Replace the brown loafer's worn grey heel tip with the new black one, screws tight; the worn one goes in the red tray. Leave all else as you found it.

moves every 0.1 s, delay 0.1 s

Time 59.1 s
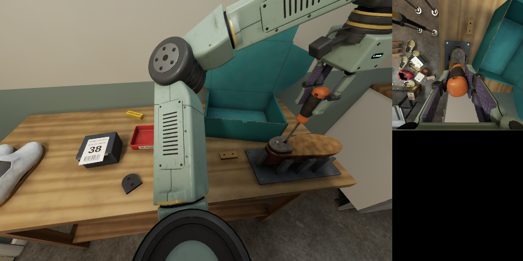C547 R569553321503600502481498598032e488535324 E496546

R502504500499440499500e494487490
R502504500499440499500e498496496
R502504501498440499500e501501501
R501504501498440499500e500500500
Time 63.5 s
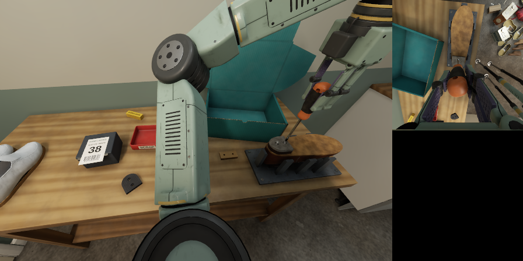C547 R570551323502600502499502400032e490533323 E496546

R500500499502558502500e501500500
R500500499501558502500e501500500
R500500499501558502500e500500500
R500500499501557501500e500500500
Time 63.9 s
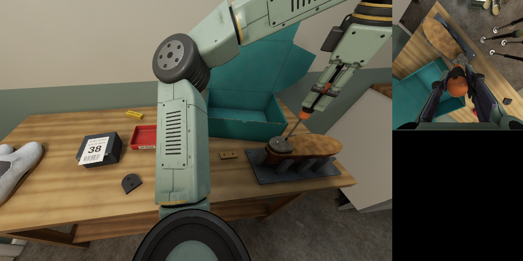C547 R570551323502600502432503427032e490533323 E496546

R500500499501559501500e499500500
R499500499501559502500e499500499
R499500499502557502500e499499499
R499499499501555501500e499500500
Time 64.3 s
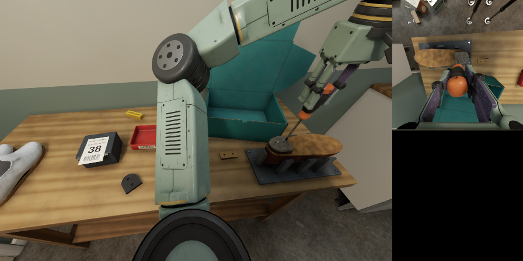C547 R570551322502600502400502505032e490533323 E496546

R499499500501539501500e499500500
R499500500501521501500
R500500500500508500500
R500500500500502500500
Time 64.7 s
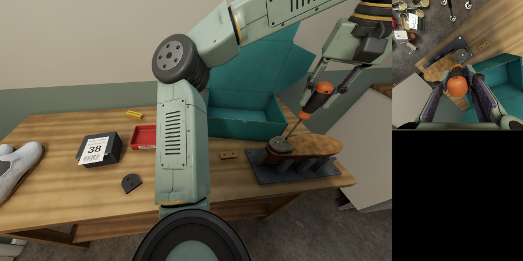C547 R570550322502600503414500551032e490534323 E496546

R500500500
R500500500500500500500
R500500499e498498499
R499500497e497497498
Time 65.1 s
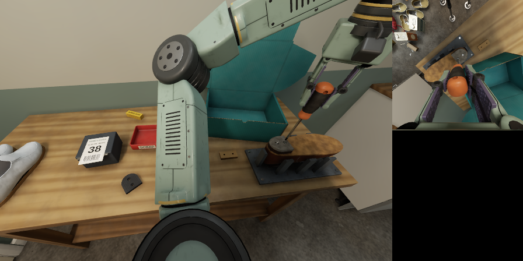C547 R570551322502600503415501552032e490534323 E496546

R499501495
R499504497500497500500
R500507500500491500500
R500506501499472499500
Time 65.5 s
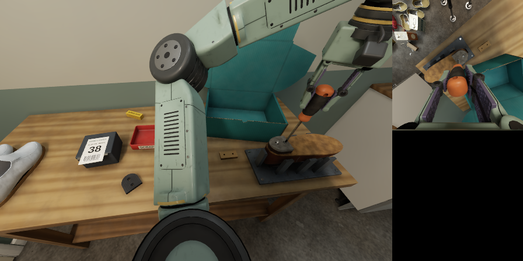C547 R569552321502600503413501549032e489533323 E496546

R501502500499453499500
R502502501499442499500e495488492
R501502502498441499500e500499499
R501502502498441498500e502505503
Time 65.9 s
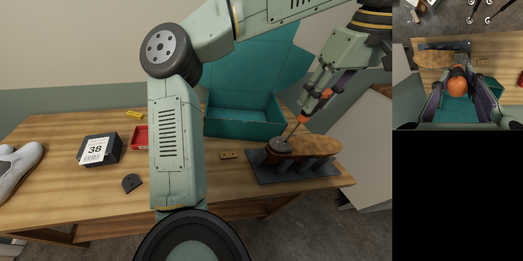C547 R570553321502600503401503483032e486529320 E496546

R501502501498441498500e501502501
R501502501499440499500e500499500
R500502502499441499500e499501501
R500502502499441498500e497497497
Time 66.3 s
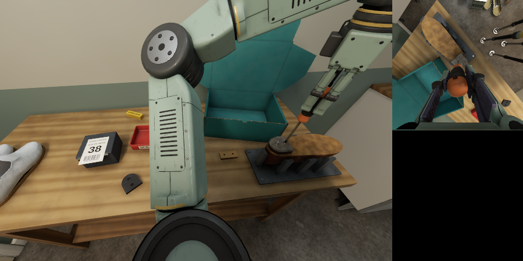C547 R570552322502600503450503414032e487529320 E496546

R499502502498440498500e496495495
R499502501498440498500e497497497
R499502501499440499500e498499500
R499502501499441499500e499500501
